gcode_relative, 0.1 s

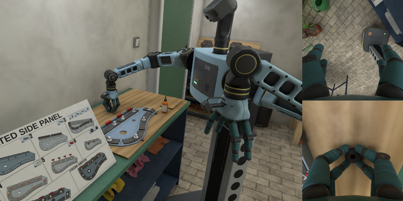R 476 -439 849, 0 1 -100, 70 -71 0, 10, tips 19 -14 131, 19 12 132, -19 15 131, -19 -13 131. L 272 410 1123, 0 0 -100, 0 -100 0, 112, tips 19 66 131, 19 -66 131, -19 -66 131, -19 66 131. Base. Camera 628 826 1444, -29 -88 -38, -96 29 5

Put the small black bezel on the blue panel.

T1 G91 G1 X0.0 Y0.1 Z3.8 A0.0 B0.0 C0.0 S0.0
T1 M100 (thumb) 0.2 3.1 -1.5
T1 M100 (index) 0.0 -4.7 -2.4
T1 M100 (middle) 0.0 -4.3 -2.1
T1 M100 (ring) 0.0 4.7 -2.5
